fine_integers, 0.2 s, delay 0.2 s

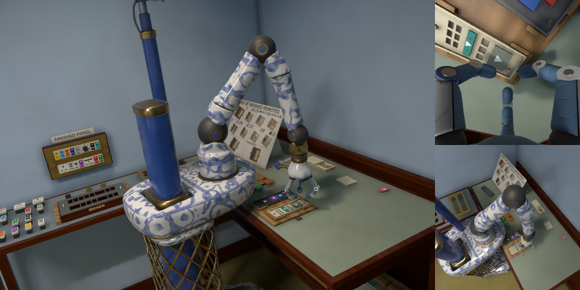R 293 -196 52, 0 0 -100, 99 -12 0, 37, tips 0 -27 133, 23 13 132, -23 13 132. Base. Camera -596 -1138 760, 48 81 -34, 83 -54 -13
29299,-19608,5193,-23464,-20817,-1,3709,0,-2672,13254,2320,1312,13238,-2270,1322,13209,0,0,0

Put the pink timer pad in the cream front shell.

39229,-24035,6145,-23966,-20206,-10,3274,0,-2576,13133,2058,1177,13233,-2129,1195,13205,-3,4,0
